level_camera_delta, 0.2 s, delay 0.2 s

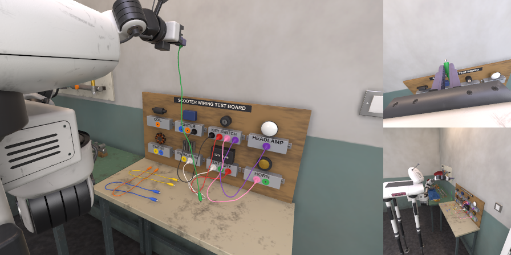R -40 -79 705, 48 13 87, 88 1 -48, 11. Base. Camera 563, 1 30 95, 100 -3 0

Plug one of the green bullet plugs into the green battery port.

R599515446496500502489 B500500500
